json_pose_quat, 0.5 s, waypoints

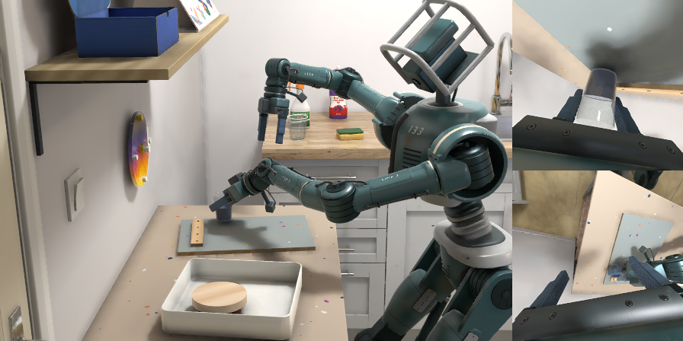R 426 -335 215, 17 20 -97, -29 94 15, 110. L 594 -212 62, 63 -52 -58, 64 77 0, 53. Base. Camera 778 1783 766, -14 -95 -29, -99 15 -2
{"right": {"position": [0.426, -0.335, 0.215], "rotation": [0.098, -0.141, 0.981, 0.089], "gripper": 0.110}, "left": {"position": [0.594, -0.212, 0.062], "rotation": [0.433, 0.300, 0.836, -0.156], "gripper": 0.053}, "base": [0.000, 0.000, 0.000]}

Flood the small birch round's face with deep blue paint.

{"right": {"position": [0.425, -0.335, 0.215]}, "left": {"position": [0.597, -0.186, 0.118], "rotation": [0.436, 0.295, 0.837, -0.147], "gripper": 0.051}}
